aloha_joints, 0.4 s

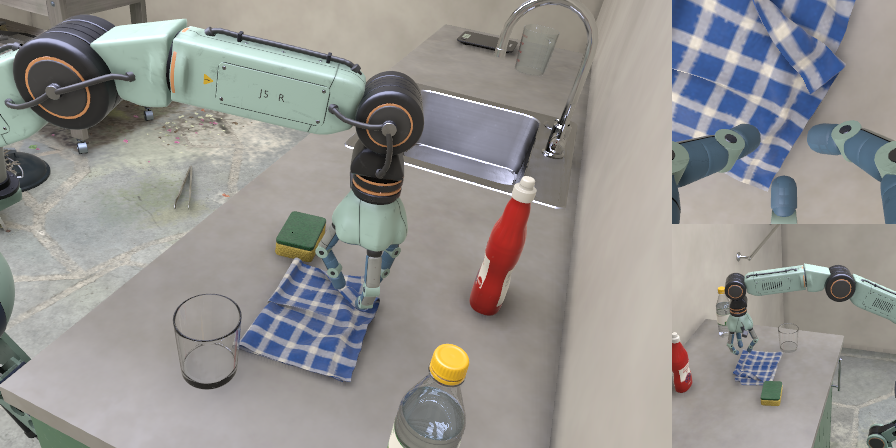R joints -18 46 40 -3 85 15, 612 195 992, 0 -1 -100, 100 5 0, 36, tips 0 -26 147, 22 13 146, -22 13 146. Torso joints 218. Camera 759 -344 1469, -28 78 -56, 91 40 11
[-0.313, 0.808, 0.695, -0.060, 1.479, 0.268, 0.25, 0.000, -0.026, 0.147, 0.022, 0.013, 0.146, -0.022, 0.013, 0.146, 0.218]

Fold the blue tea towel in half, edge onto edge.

[-0.357, 0.817, 0.668, -0.060, 1.501, 0.099, 0.25, 0.000, -0.026, 0.147, 0.022, 0.013, 0.146, -0.022, 0.013, 0.146, 0.218]
